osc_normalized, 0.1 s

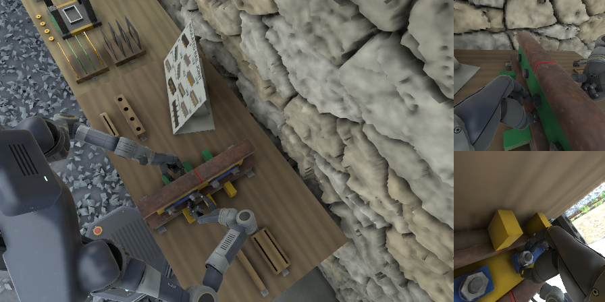R 413 -110 84, -9 99 -8, -76 -12 -64, 37, tips 14 21 125, 24 72 126, 6 73 125, -10 40 64, -21 39 57. L 397 3 89, 1 -71 -71, -100 -1 0, 9, tips 15 -30 124, 15 -64 125, 6 -43 74, -10 -40 66, -21 -39 60. Base. Camera 276 -395 1286, 27 30 -91, 83 -55 7

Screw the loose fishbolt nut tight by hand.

[0.000, -0.021, 0.000, -0.002, -0.069, 0.000, 0.23, 0.000, 0.000, 0.000, 0.000, 0.000, 0.000, 0.000, 0.000, 0.000, 0.000, 0.000, 0.000, 0.000, 0.000, 0.000, 0.000, 0.000, 0.000, 0.000, 0.000, 0.000, 0.81, 0.000, 0.000, 0.000, 0.000, 0.000, 0.000, 0.000, 0.000, 0.000, 0.000, 0.000, 0.000, 0.000, 0.000, 0.000, 0.000, 0.000, 0.000]
